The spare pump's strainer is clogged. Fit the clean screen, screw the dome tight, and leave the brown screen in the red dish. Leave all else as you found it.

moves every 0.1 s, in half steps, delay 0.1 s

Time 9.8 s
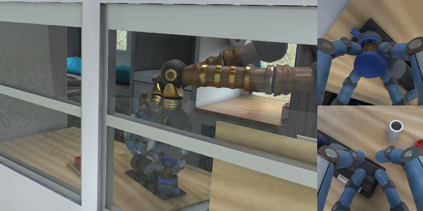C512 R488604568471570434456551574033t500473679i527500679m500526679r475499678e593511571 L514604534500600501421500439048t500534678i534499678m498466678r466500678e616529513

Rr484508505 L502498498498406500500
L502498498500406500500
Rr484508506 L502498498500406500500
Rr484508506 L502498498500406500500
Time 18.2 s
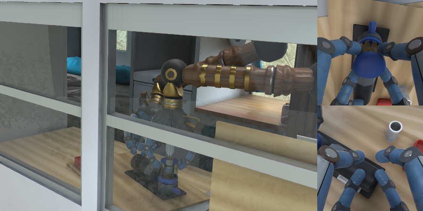C512 R487604568471569434456551574033t500473679i527500679m500526679r473500679e593511571 L514604534500600500505500400048t500533678i535500678m499465678r467500678e617530513

L504498501500406500500
L503498503500406498500e498532512
L502498502500412498500e498552518
Rr479510505 L502498502500446500500
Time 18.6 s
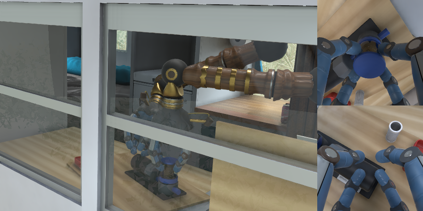C512 R487604568470569434456551574033t500473679i527500679m500526679r473500679e593511571 L514604534500600500570500428048t500533678i535500678m500465679r467500678e617533513

L502498502500482500500
hold
hold
R503506503 L502498502500510500500t500488495i484499493m500516493r516501493
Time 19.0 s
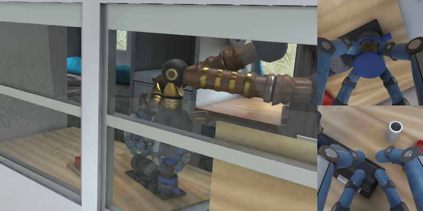C512 R487604567470569434456551574033t500473679i527500679m500526679r473500678e593511571 L514604534500600500580500440048t500533678i535500678m500465679r467500678e617537514

L502498502500518500500t500496498i495500498m500506498r505500498
R503504503r479509506 L502498502500522500500t500501500i501500500m501500500r500499500
L502498502498524500500t500501500i501500500m500499500r499500500
R503504505 L502498502498532500500t500502500i502500500m500498500r499500500
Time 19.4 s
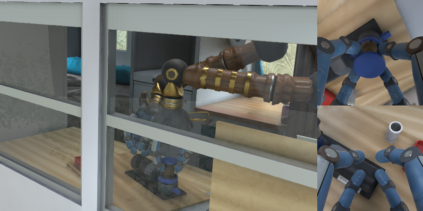C512 R487604567470569434456551574033t500473679i527500679m500526679r472501679e593511571 L514604534500600500572500430051t500535679i536500679m499464679r465500679e617537514

Rr480508506 L502498502500544500500t500502500i502500500m500498500r498500500
L502498502500566500500t500506500i506500500m501494500r494499500e497470497
R503506503 L502498500500584500500t500507500i507500500m501493500r491499499e493458496
Rr482507506 L502498500500592500500i505500500m501495500
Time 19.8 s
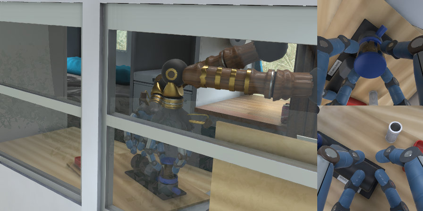C512 R487604567470569434456551574033t500473679i527500679m500526679r471501679e593511571 L514604534500600500536500407059t500539679i540500679m500460679r461500679e617533513

L502498500500594500500t500503500r496500500
Rr483507506 L500498502500594500500
L500498502500594500500
L502500502500594500500
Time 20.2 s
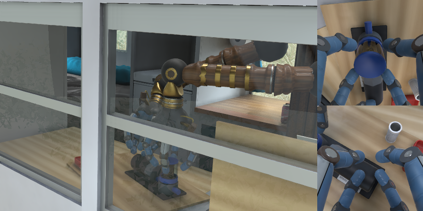C512 R487604568470569434456551574033t500473679i527500679m500526679r471501679e593511571 L514604534500600500465500406067t500543679i544500679m500456679r456500679e616529513

Rr484507505 L502500500500594500500
Rr484506505 L502498500500594500500
L502498502500594500500
Rr485506505 L502498502500594500500
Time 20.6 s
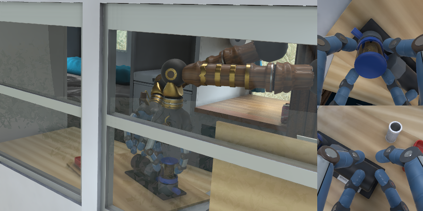C512 R487604568470569434456551574033t500473679i527500679m500526679r472501680e593511571 L514604534500600500412500453067t500543679i544500679m500456679r456500679e616527513

L502498500500594502500
L502498500500592502500
Rr486506505 L502498502500592500500
L500498502500594500500
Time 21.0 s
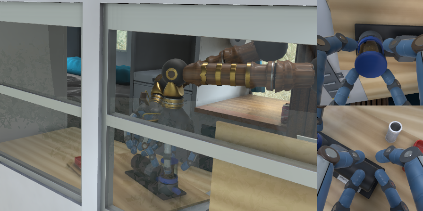C512 R487604568470569434456551574033t500473679i527500679m500526679r472501679e593511571 L514604534500600500403500523067t500543679i544500679m500456679r456500679e617526512

L500500500500594500500e497506505
Rr486505505 L502500500500594500500
L502500502500594500500
Rr486505505 L502498502500594500500
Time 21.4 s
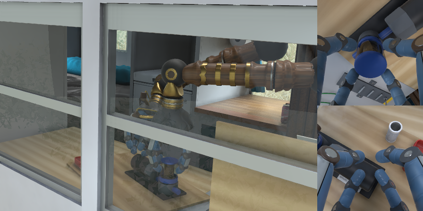C512 R488604568470570434456551574033t500473679i527500679m500526679r472501679e593511571 L514604534500600500443500582067t500543679i544500679m500456679r456500679e616526512

L502498500500594500500
Rr487505504 L502498500500592500500
L502498502500592500500
L500498502500594500500
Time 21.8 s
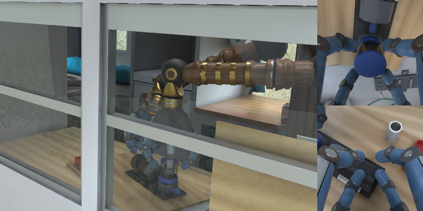C512 R488604568470570435456551574033t500473679i527500679m500526679r472500679e593511571 L514604534500600500512500599067t500543679i544500679m500456679r456500679e616524512

L500498502500594500500
Rr487505504 L502498502500594502500
Rr488505504 L502498502500594502500
L502498500500594500500
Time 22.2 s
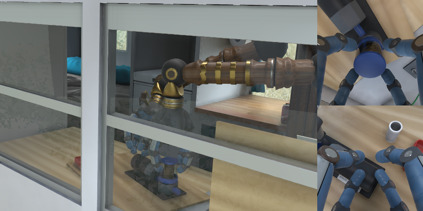C512 R488604568470570435456551574033t500473679i527500679m500526679r472500679e593511571 L514604534499600500575500566067t500543679i544500679m500456679r456500679e616523512

L500500500498594500500
L500500500498574500500e492510509
L502500502500536500500
hold
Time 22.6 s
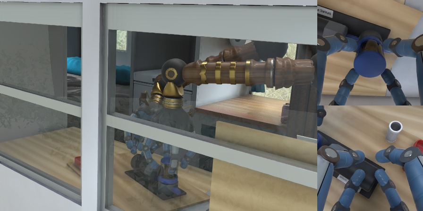C512 R488604568470570435456551574033t500473679i527500679m500526679r472500679e593511571 L514604534500600500599500511067t500543679i544500679m500456679r456500679e616523512

L502498500500500500500
Rr489504504
hold
L502498502500496500500t500495500i495500500m500505500r505500500
L502498502500488500500t500489500i490500500m500511500r510500500
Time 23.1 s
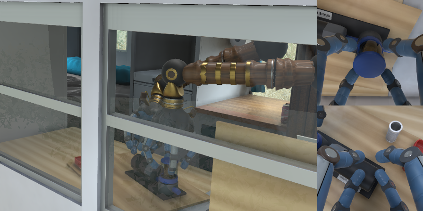C512 R488604568470570435456551574033t500473679i527500679m500526679r473500679e593511571 L514604534500600500599500510067t500543679i544500679m500457679r456500679e616524512

L500498502500480500500t500488500i488500500m500512500r512500500
L500498502500478500500t500498499i497500499m500504499r503500499
Rr490504504 L502498502500474500500t500494497i491500496m500510495r509500496
L502498500500464500500t500488494i483500492m500518491r516500492
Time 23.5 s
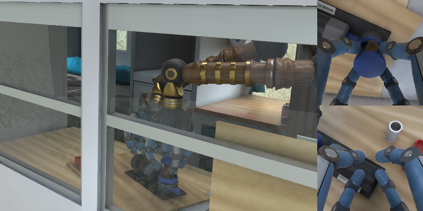C512 R488604568470570435456551574033t500473679i527500679m500526679r473500679e593511571 L514604534500600500597500525052t500536679i537500679m500464680r464500679e616524512

L502498500500448500500t500485493i479500490m500522490r520500491
L502496500500426500500
Rr490505504 L502496500500410500500
L502496500500406500500
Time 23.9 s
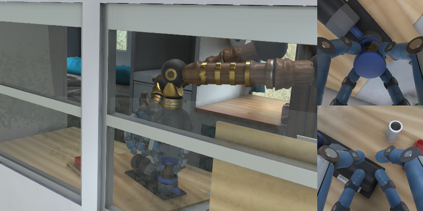C512 R488604568471570435456551574033t500473679i527500679m500526679r473500679e593511571 L514604534500600500575500566049t500534678i535500678m501466678r466500677e616524512

L502496500500406500500
L502496500500406500500
L502496500500406500500
L502496500500406500500e499510504
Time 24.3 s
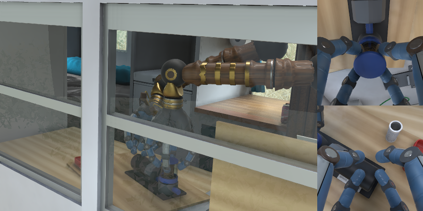C512 R488604568471570435456551574033t500473679i527500679m500526679r473500679e593511571 L514604534500600500512500599049t500534678i535500678m500466678r466500677e616524512

L502496500500406500500
L502496500498406500500
L502496500498406500500
L502496500500406500500
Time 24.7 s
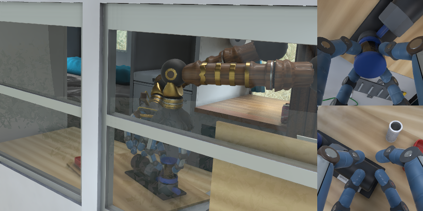C512 R488604568471570435456551574033t500473679i527500679m500526679r473500679e593511571 L514604534500600500443500582049t500534678i535500678m500466678r466500678e616525512

Rr491505504 L502496500500404500500
L502496500500404500500
L502496500500406500500e499512504
L502496500498406500500
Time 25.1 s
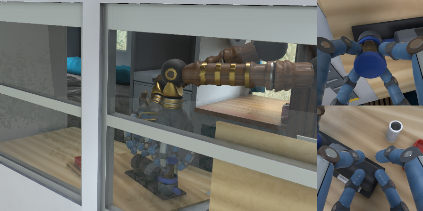C512 R488604568471570435456551574033t500473679i527500679m500526679r473500679e593511571 L514604534500600501403500522049t500534678i535500678m500466678r466500678e616525512

L502496500498406500500
L502496500500406500500
L502496500500406500500
L502496500500406500500
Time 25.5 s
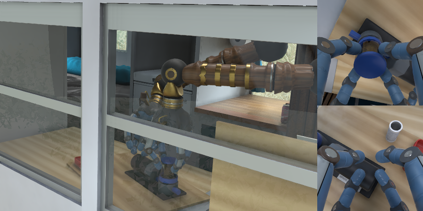C512 R488604568471570435456551574033t500473679i527500679m500526679r473500679e593511571 L514604534500600500412500452049t500534678i534500678m500466678r466500678e616527512

L502496500500406500500
L502496500500406500500e494512507
L502496500500406500500t500486494i481500492r518501492
Rr490506503 L504496501500406500500
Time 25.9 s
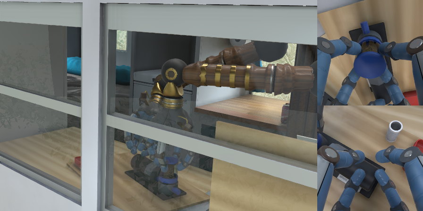C512 R488604568471570435456551574033t500473679i527500679m500526679r473500679e593511571 L514604534500600500467500406049t500534678i535500678m500466678r466500678e617528512

L502496500500406500500
L502496500500406500500
L502496500500406500500
Rr491506503 L502496500500406500500e494518509
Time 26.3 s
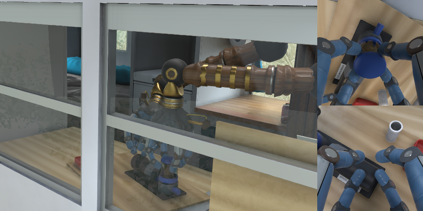C512 R488604568471570435456551574033t500473679i527500679m500526679r473500679e593511571 L514604534499600500538500407049t500534678i534500678m500466678r466500678e617530512

L502496502500408500500e495544515
L502496500500438500500e495544515
L502498500500476500500
hold
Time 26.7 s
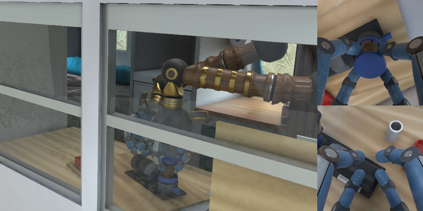C512 R488604568471570435456551574033t500473679i527500679m500526679r473500679e593511571 L514604534500600500581500441049t500534678i535500678m500466678r466500678e617536514

hold
L502496500500510500500t500492496i488500495m501513494r511500495
L502496500500518500500t500499499i498500499m500502499r502500499
L502498500500522500500t500501500i501500500m500499500r499500500
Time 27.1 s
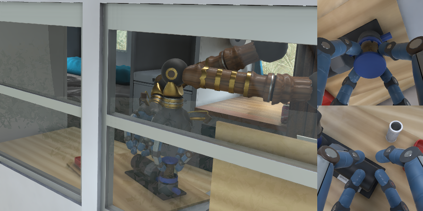C512 R488604568471570435456551574033t500473679i527500679m500526679r473500679e593511571 L514603534500600500578500438049t500534678i535499678m500465678r466500678e617537514

L502498500500524500500t500501500i501500500m500499500r499500500
Rr491505504 L502498502500534500500t500502500i502501500m500499500r498500500
L502498502500546500500t500503500i502501500m501498500r498500500
L502498502500566500500t500506500i506501500m501493500r494500500e494470499
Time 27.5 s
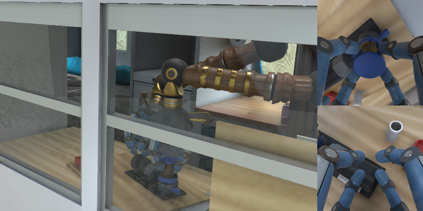C512 R488604568471570435456551574033t500473679i527500679m500526679r473500679e593511571 L514603534500600500562500421054t500536678i537499678m499463679r464501678e617536514

L502498502500584500500t500506501r494500501
L502498500500592500500m500495500
L502500502500594500500t500503501i503500501r497499501
L502498502500594500500
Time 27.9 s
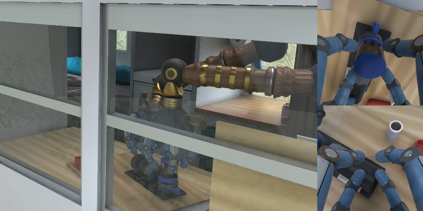C512 R488604568471570435456551574033t500473679i527500679m500526679r473500679e593511571 L514603534500600500502500400066t500542679i542500678m500457679r458501679e617531513

L502498502500594500500t500501500
L502498502500594502500r499500500
L502498500500594502500
L502498500500594500500
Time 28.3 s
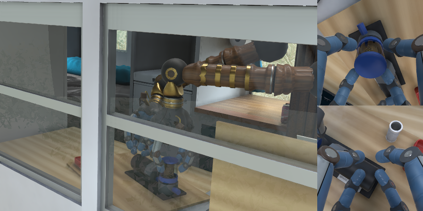C512 R488604568471570435456551574033t500473679i527500679m500526679r473500679e593511571 L514603534500600500435500424068t500544679i544500679m500456679r457500679e617529513

L502498500500594500500
L502498502500594500500
L502498502500594500500
L500498502500594502500
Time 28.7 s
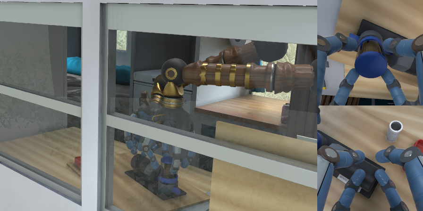C512 R488604568471570435456551574033t500473679i527500679m500526679r473500679e593511571 L514603534500600500401500487068t500544679i544500679m500456679r456500679e616527512

L500498500500594502500
L502498500500594500500
L502500502500594500500e497506505
L502500502500594500500
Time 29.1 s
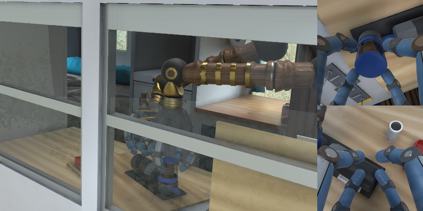C512 R488604568471570435456551574033t500473679i527500679m500526679r473500679e593511571 L514603534500600500418500557068t500544679i544500679m500456679r456500679e616526512

L502498502500594500500
L500498502500594500500
L502498502500594500500
L502498500500594500500
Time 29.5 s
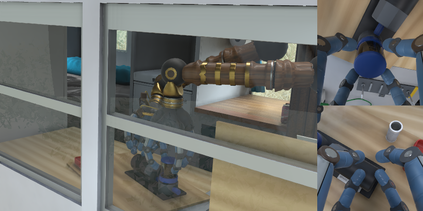C512 R488604568471570435456551574033t500473679i527500679m500526679r473500679e593511571 L514603534500600500477500597068t500544679i544500679m500456679r456500679e616525512

L502498500500594500500
L502500500500594500500
L502498502500594500500
L500498502500594500500
